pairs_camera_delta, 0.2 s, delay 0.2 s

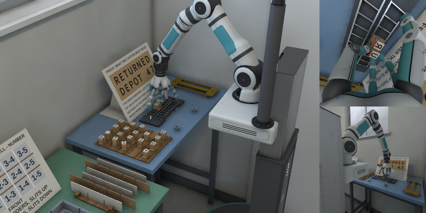R 0 -33 2316, -3 87 49, -59 -41 70, 20, tips 0 -18 146, 89 -29 145, 12 15 147, -9 13 146, -90 -29 145. Base. Camera 1220, -1 -86 -51

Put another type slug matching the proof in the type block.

position x=+0 y=+6 z=+4 rotation rx=+0.0 ry=+0.0 rz=+0.1 grip=-15 thumb thumb_x=+0 thumb_y=+7 thumb_z=-3 index index_x=+0 index_y=+0 index_z=+0 middle middle_x=-5 middle_y=-9 middle_z=-5 ring ring_x=+2 ring_y=-1 ring_z=-1 little little_x=+0 little_y=+0 little_z=+0 | base forward=+0 left=+0 turn_left=+0.0
